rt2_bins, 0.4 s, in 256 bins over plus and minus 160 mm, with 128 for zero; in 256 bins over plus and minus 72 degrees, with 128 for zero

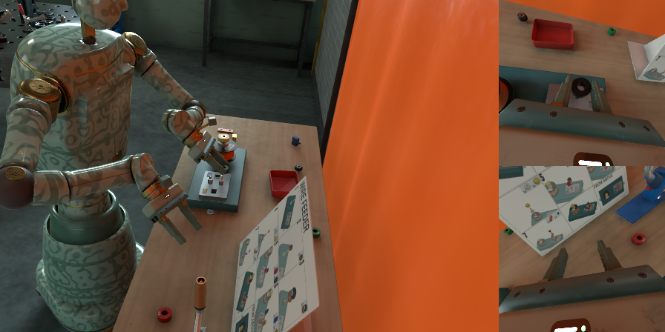R 552 -327 124, 78 -22 -59, -27 -96 0, 56. L 529 17 111, 77 6 -63, 9 -100 2, 33. Base. Camera 863 -1122 886, -18 82 -54, 96 27 9

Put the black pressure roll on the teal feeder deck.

0 128 128 128 128 128 128 125 126 126 123 128 128 128 255 128 128 128
